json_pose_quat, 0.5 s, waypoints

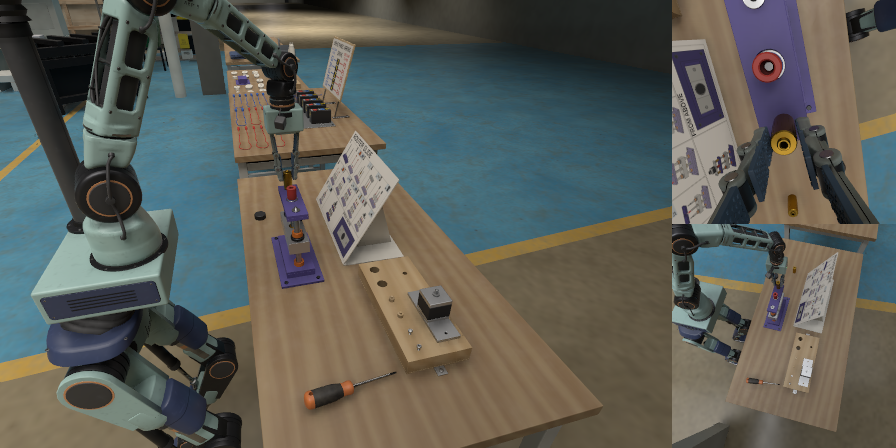R 404 241 258, 0 0 -100, -100 -4 0, 27. Base. Camera 278 -740 699, 22 82 -53, 96 -26 0
{"arm": {"position": [0.404, 0.241, 0.258], "rotation": [0.001, -0.720, 0.694, 0.001], "gripper": 0.027}, "base": [0.000, 0.000, 0.000]}

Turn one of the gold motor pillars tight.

{"arm": {"position": [0.404, 0.241, 0.259], "rotation": [0.001, -0.953, 0.303, 0.001], "gripper": 0.033}}
